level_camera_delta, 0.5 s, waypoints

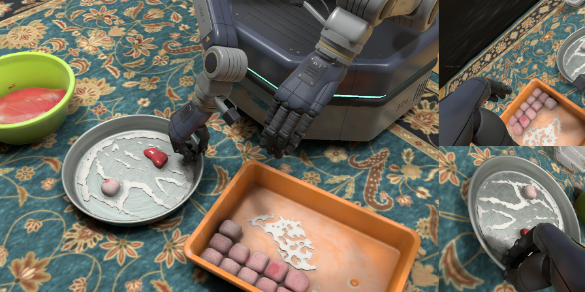R -50 858 749, 18 98 6, -94 19 -29, 1, tips 16 36 124, 22 52 126, 4 52 125, -13 54 120, -28 50 109. L 123 615 598, 0 100 0, 74 0 67, 96, tips 15 12 123, 21 -106 124, 4 -106 125, -13 -107 122, -28 -104 102. Camera 897, 0 74 67, 100 0 0

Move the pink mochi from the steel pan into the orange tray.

R547501522502493493499t501521492i498487495m500494497r500500500l500499500 L500500500500500500500
